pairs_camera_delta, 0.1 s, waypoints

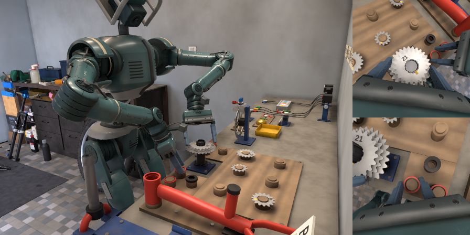R 15 177 910, 48 85 24, -4 29 -96, 42. L 95 91 970, 12 95 -30, -99 8 -14, 97. Base. Camera 469, -3 -96 -28

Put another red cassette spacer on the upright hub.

R: position x=+9 y=-47 z=-3 rotation rx=+0.2 ry=-0.1 rz=+0.3 grip=-4 | L: position x=+39 y=-27 z=+2 rotation rx=+0.6 ry=-5.6 rz=-1.0 grip=-4 | base forward=+1 left=+1 turn_left=+0.0
